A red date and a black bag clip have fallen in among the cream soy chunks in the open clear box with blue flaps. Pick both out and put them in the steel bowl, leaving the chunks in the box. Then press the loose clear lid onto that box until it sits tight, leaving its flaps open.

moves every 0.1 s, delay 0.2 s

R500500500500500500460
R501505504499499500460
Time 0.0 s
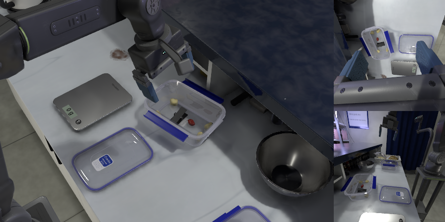C549 R500638391525597497429517432094

R501513510497499501460
R502523518494498502500
R504532524493497502460
R505538528492496501468
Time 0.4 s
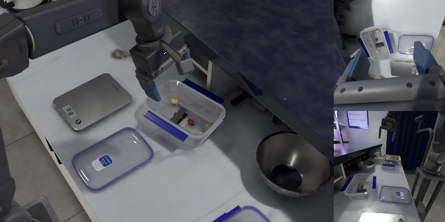C549 R501642394524597495429514431081

R505540531492496501500
R505541532492496501500
R505542532493497500500
R505542532494497499500
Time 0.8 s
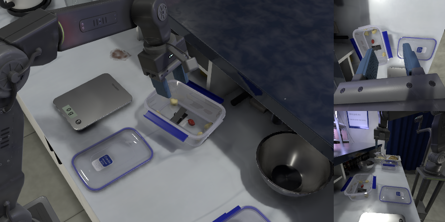C549 R503657406523596485433504426045

R505541533495496499500
R506541533495496498500
R506541533496497498500
R506541533497497497500
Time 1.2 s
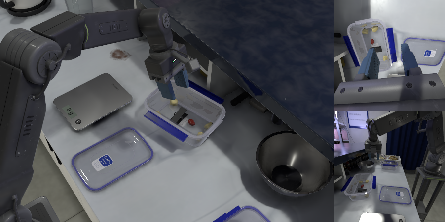C549 R505674419525594477437498422045

R505541533498497497500
R506542532499497496500
R506542532500497496500
R508542525501497497500
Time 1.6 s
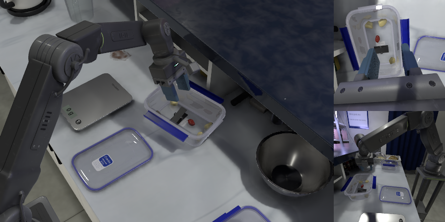C549 R507692433529592474440496420045

R511542515501498497500
R513541504
R514539495
R513532492
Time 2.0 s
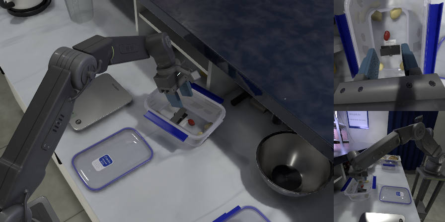C549 R511709442534591475443499418045

R510524493
R505514496
R502506498
hold
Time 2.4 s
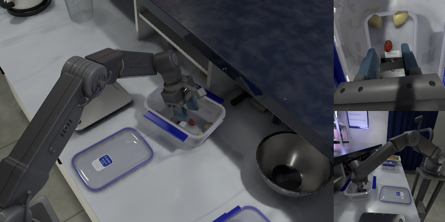C549 R516722439534591475443500418045

hold
R503505498500499500500
R505510495500498500500
R505513494
R504512496
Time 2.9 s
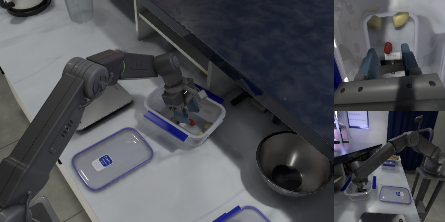C549 R516723439535591476443500418045

R504511497
R504509498
R502505499
hold
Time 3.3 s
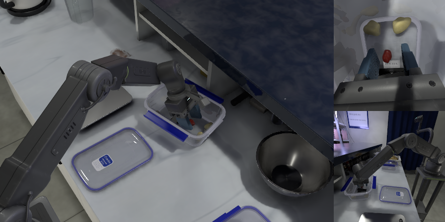C549 R518728437535591476444500417045

hold
R500500500500500500497
R500500500500500500496
hold
R500500500500500500497
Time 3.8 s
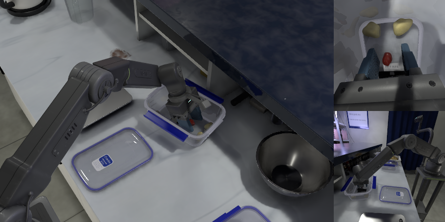C549 R519729436535591476444500417045

hold
R500500500500500500497
hold
R500500500500500500497
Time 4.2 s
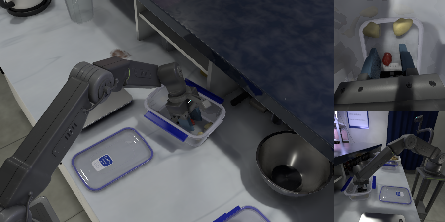C549 R519729436535591476444500417038

hold
R500500500500500500497
hold
R500500500500500500497
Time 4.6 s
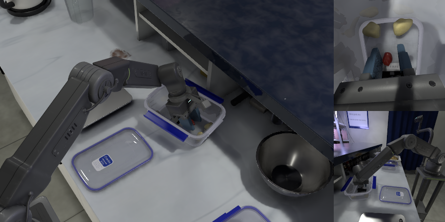C549 R519729436535591476444500417032

hold
R500500500500500500497
hold
R500500500500500500497
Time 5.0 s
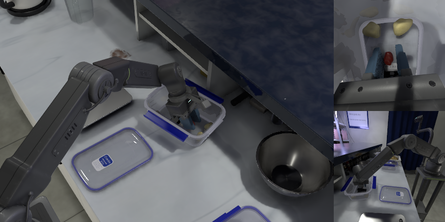C549 R519729436535591476444500417026

hold
R500500500500500500497
hold
R500500500500500500497
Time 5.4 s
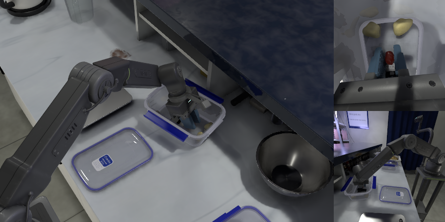C549 R519729436535591476444500417020

hold
hold
R500500500500500500497
hold
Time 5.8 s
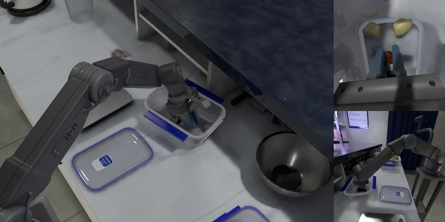C549 R519729436535591476444500417015

hold
R500490500
R500477500
R500463500
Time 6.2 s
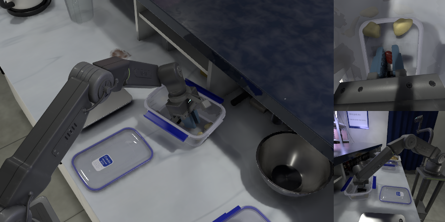C549 R519729436535591476444500417014

R501454499
R504449496500501498500
R510451491500502495500
R523465480501504490500
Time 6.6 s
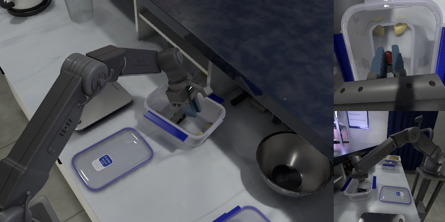C549 R519713436535591476444500417014

R534481469502505486500
R540493463504505484500
R541498463506504484500
R542500463507504486500
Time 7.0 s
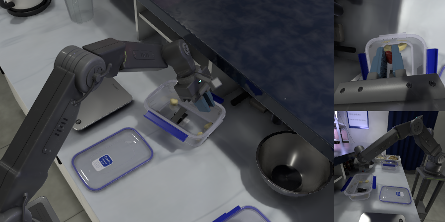C549 R529700427548585476440511420014

R541500463508504487500
R541500463510503489500
R540501463512502491500
R540500463513503493500
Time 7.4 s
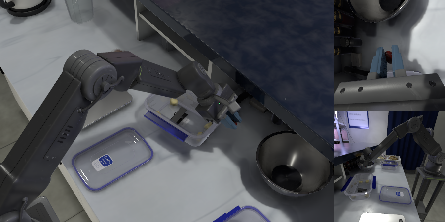C549 R547700411562576481440531426014

R540500464513503494500
R538501466513502495500
R534501469512502496500
R525500476509502497500
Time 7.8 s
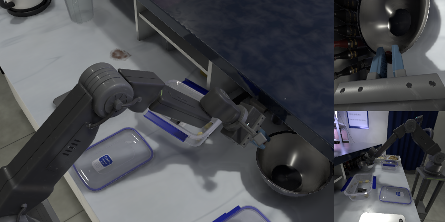C549 R563701396569572493441550436014

R517500484506501498500
R509500492
hold
hold
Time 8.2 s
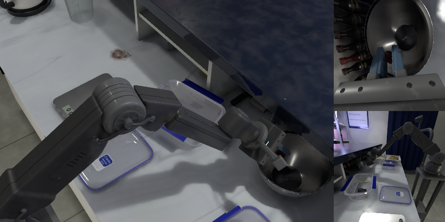C549 R573701387571570500442559444014

hold
R508508501
R517517501
R524524500
R527525500
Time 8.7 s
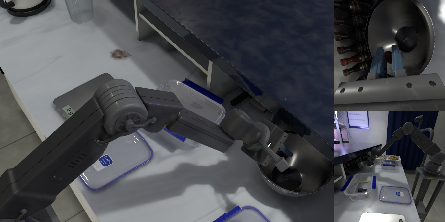C549 R574702387571570500442559444014

R527526500
R526525500
R524523500
R522520500
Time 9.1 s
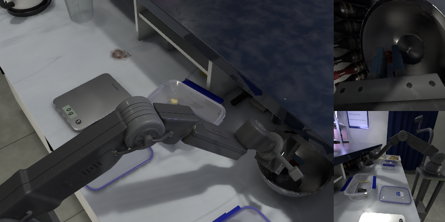C549 R585712387571570500442559444014

R517516500
R513513501
R511510501
R509508501500500500515
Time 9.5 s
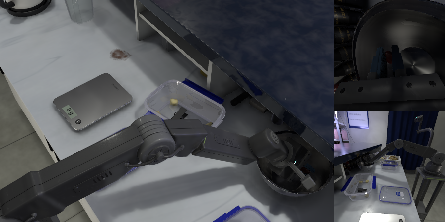C549 R594721387571570500442559444014

R506505500
hold
hold
hold
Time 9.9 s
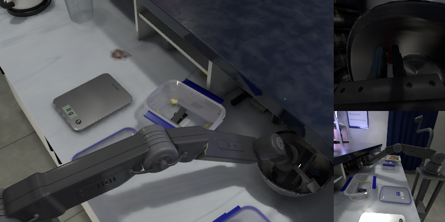C549 R597724387571570500442559444014

hold
hold
hold
R493494500500500501500
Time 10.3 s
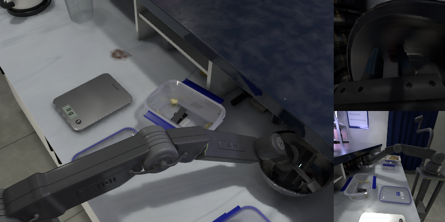C549 R597724387571570500442559444028

R485487500499500502500
R475475500498501502500
R467468500
R462462500
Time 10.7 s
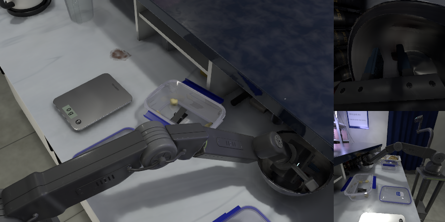C549 R595722387571571499441558443029

R460462500
R459462502502501499500
R459465505503503498522
R461478514505508500500
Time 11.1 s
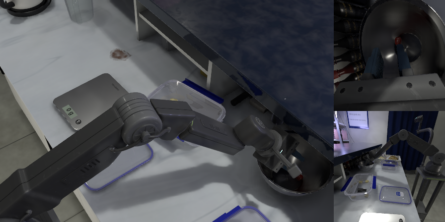C549 R580708387570572498440556443029

R465491523507514502500
R469500529508517503500
R471504529508518503500
R471505528507518503500
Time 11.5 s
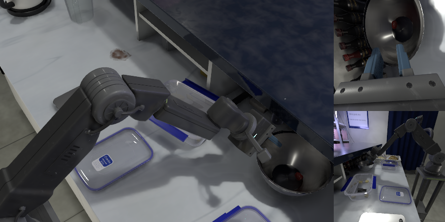C549 R564698392570571495435560454033

R471505527507518504500
R472504527507518505500
R473505527507518505500
R474505527507517506500
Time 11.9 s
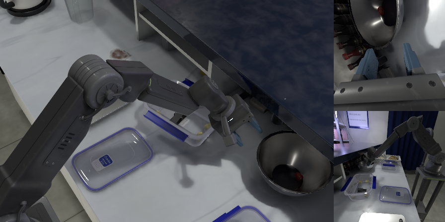C549 R552699404564576485423561479051

R474505526508517507500
R474504525508517507500
R474505524508516508500
R475504524508515508500
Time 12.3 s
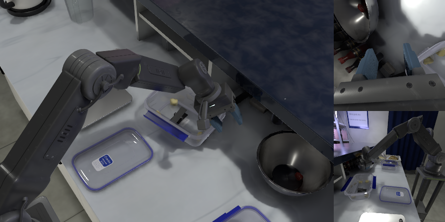C549 R541701415553582479417555506051

R476504524508515509500
R476504524508515510500
R475504524508515511500
R476504524508514512500
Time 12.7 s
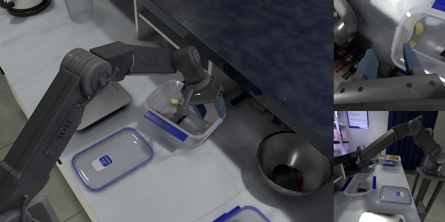C549 R530703425538590478415543530051

R476504524508513513500
R476504524507512513500
R476505524507512513500
R477511522507511514500
